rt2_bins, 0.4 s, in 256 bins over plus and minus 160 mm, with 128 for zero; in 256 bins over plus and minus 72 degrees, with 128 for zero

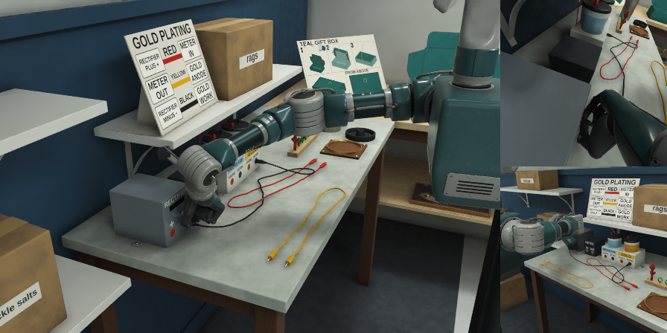R 629 86 21, 38 13 -92, -20 -96 -22, 0, tips 15 37 106, 18 57 109, 7 45 63, -10 43 56, -22 41 51. Base. Camera 203 1002 614, 26 -88 -40, -96 -28 -1

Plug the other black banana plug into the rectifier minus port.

0 131 127 128 128 128 128 255 128 128 128 128 128 128 128 128 128 128 128 128 128 128 128 128 128 128
